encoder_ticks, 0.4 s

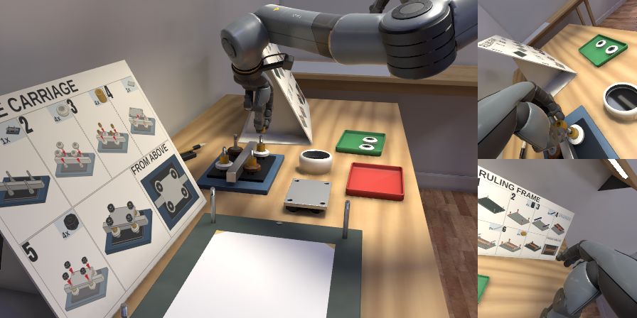R joints 38 53 -33 133 40 -98 62, 530 -144 293, 0 0 -100, 100 0 0, 96, tips 17 -13 122, 29 106 123, 6 107 125, -18 107 121. L joints 25 60 -23 89 90 -67 -49, 582 332 100, 0 1 -100, -48 88 1, 10, tips 16 -34 123, 25 -61 124, 6 -60 124, -13 -42 57. Torso joints 703. Camera -95 1139 395, 64 -69 -34, -74 -68 0
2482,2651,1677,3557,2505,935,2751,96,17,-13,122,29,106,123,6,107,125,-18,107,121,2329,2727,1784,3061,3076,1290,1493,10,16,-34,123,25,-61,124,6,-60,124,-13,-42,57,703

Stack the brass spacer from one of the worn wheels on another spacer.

2482,2651,1677,3556,2505,935,2751,96,17,-13,122,29,106,124,6,107,125,-18,107,121,2323,2723,1783,3055,3075,1295,1484,0,18,-42,121,25,-56,122,6,-56,122,-13,-42,57,703
